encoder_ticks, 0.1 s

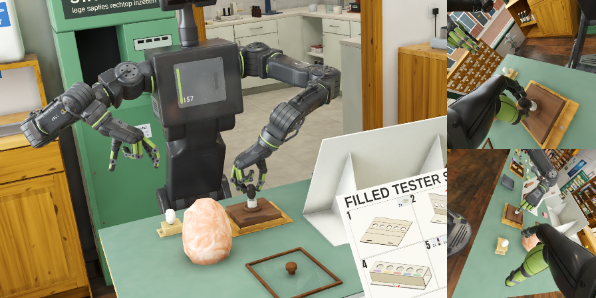R joints 45 67 -26 108 104 -86 -37, 411 -291 205, 0 0 -100, 32 95 1, 96, tips 16 -12 123, 24 105 124, 6 106 125, -10 40 66, -21 39 60. L joints 81 21 -88 73 118 -72 -72, 477 4 96, 0 -1 -100, 45 89 0, 22, tips 16 -29 124, 24 -67 125, 6 -66 125, -10 -40 66, -21 -39 59. Torso joints 460. Base. Camera 1752 -447 676, -91 27 -32, 32 94 -10
2564,2811,1756,3278,3233,1070,1625,96,16,-12,123,24,105,124,6,106,125,-10,40,66,-21,39,60,2974,2285,1044,2880,3387,1234,1234,22,16,-29,124,24,-67,125,6,-66,125,-10,-40,66,-21,-39,59,460,0,0,2048

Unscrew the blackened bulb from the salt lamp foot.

2565,2811,1756,3280,3233,1070,1628,96,15,-13,123,24,106,124,6,107,125,-10,40,66,-21,39,60,2972,2285,1046,2882,3383,1230,1235,12,16,-40,120,23,-61,123,6,-61,123,-10,-40,65,-21,-39,58,460,0,0,2048
